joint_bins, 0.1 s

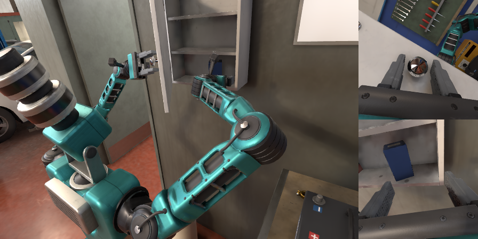R joints 143 38 -118 102 -124 46 78, 592 -131 1372, 97 17 -17, 17 -98 0, 94. L joints 88 33 -38 98 139 -42 81, 381 17 1483, -9 -96 26, -31 -22 -92, 48. Torso joints 226. Camera -145 -483 1618, 70 55 -46, 58 -81 -9

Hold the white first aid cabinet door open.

128 128 128 128 128 128 128 255 128 128 128 128 128 128 128 130 128
